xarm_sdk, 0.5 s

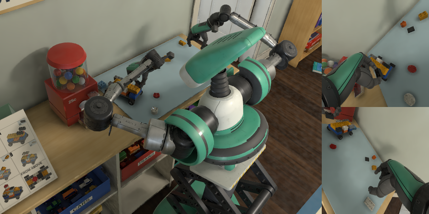R 430 -340 177, -2 -1 -100, 93 38 -2, 28, tips 15 17 124, 15 77 125, 6 43 74, -10 41 66, -21 39 60. L 477 16 137, 1 8 -100, -98 20 0, 15, tips 15 -25 124, 15 -66 125, 7 -44 64, -10 -41 57, -22 -41 51. Base. Camera -280 829 1140, 42 -55 -72, -75 -66 6
right.set_servo_cartesian([430.3, -340.2, 177.0, -178.9, 0.2, 112.1])
right.set_gripper_position(251)
right.move_thumb(14.6, 16.7, 124.1)
right.move_index(14.8, 77.0, 125.2)
right.move_middle(5.8, 43.0, 74.1)
right.move_ring(-9.7, 40.6, 65.8)
right.move_little(-21.5, 39.3, 59.7)
left.set_servo_cartesian([477.2, 16.3, 136.5, 179.9, 4.4, -101.3])
left.set_gripper_position(135)
left.move_thumb(14.9, -24.7, 124.2)
left.move_index(14.9, -65.7, 125.2)
left.move_middle(6.8, -44.1, 64.0)
left.move_ring(-9.7, -41.3, 56.9)
left.move_little(-21.7, -41.0, 51.5)
base.move(0.0, 0.0, 0.0)

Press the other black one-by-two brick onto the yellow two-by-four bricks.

right.set_servo_cartesian([430.3, -340.3, 176.8, -178.9, 0.2, 112.1])
right.set_gripper_position(248)
right.move_thumb(14.7, 16.7, 124.1)
right.move_index(14.7, 76.9, 125.1)
right.move_middle(5.7, 43.1, 74.3)
right.move_ring(-9.8, 40.6, 65.9)
right.move_little(-21.3, 39.4, 59.7)
left.set_servo_cartesian([496.0, 31.9, 117.1, 180.2, 6.0, -74.5])
left.set_gripper_position(5)
left.move_thumb(15.9, -42.2, 119.4)
left.move_index(17.5, -48.5, 120.1)
left.move_middle(6.8, -44.6, 63.6)
left.move_ring(-10.3, -42.1, 56.3)
left.move_little(-21.5, -41.6, 50.9)
base.move(-0.1, -0.1, 0.0)
